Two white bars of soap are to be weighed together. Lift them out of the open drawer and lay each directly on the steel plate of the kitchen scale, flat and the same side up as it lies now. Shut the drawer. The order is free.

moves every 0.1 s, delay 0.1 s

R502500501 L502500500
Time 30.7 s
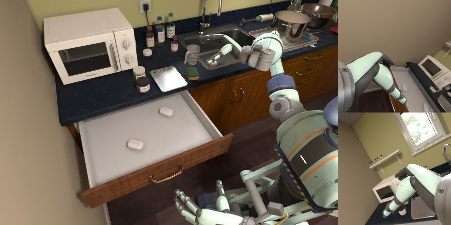C547 R540602424404529496485464592096t515488623i521606624m504606625r487607622e631620472 L524637300478540589597497525096t515512623i521394624m504394625r487393622e597670212

R502497501 L502497500
R502492501e495485496 L501492500e496496504
R503486501e495479496 L501486501e496489504
R503480501e496473496 L502480501e496484504
R502476501e497470495 L502476501e495482504
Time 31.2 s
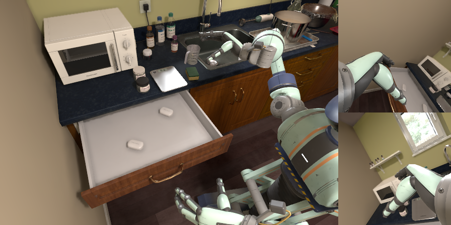C547 R540598424404529496485464592096t515488623i521606624m504606625r487607622e631617472 L524633300478540589597497525096t515512623i521394624m504394625r487393622e597667212

R502475501e496470495 L502475500e494481504
R502481501e495473496 L502480500e496485504
R502482501e495473497 L501481500e497485504
R502479501e495471496 L501479501e496483504
R503479501e495472496 L502479501e496483503
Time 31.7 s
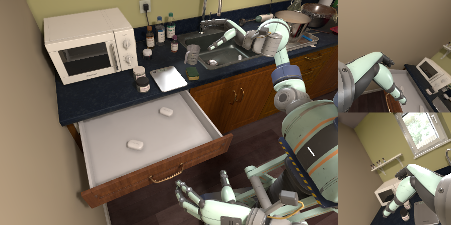C547 R540586424404529496485464592096t515488623i521606624m504606625r487607622e631606472 L524621300478540589597497525096t515512623i521394624m504394625r487393622e597656212

R503481501e495473496 L502481500e497484503
R502481501e495473496 L502481500e497485503
R502481501e495473496 L502481500e496485504
R502481501e495473496 L502480500e496485504
R502481502e495473496 L501481501e496485504
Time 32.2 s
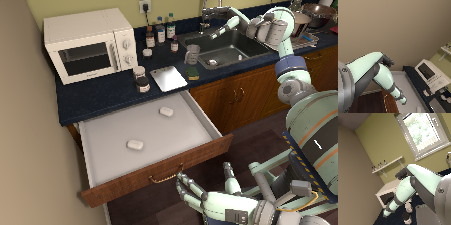C547 R540575424404529496485464592096t515488623i521606624m504606625r487607622e632594472 L524610300478540589597497525096t515512623i521394624m504394625r487393622e597644212

R502480502e495472496 L501480501e496483504
R503480501e494471496 L502480500e496483504
R503479501e494470496 L502479500e497483504
R503482501e493471497 L502482500e498484503
R502488501e493477497 L502488501e498489503
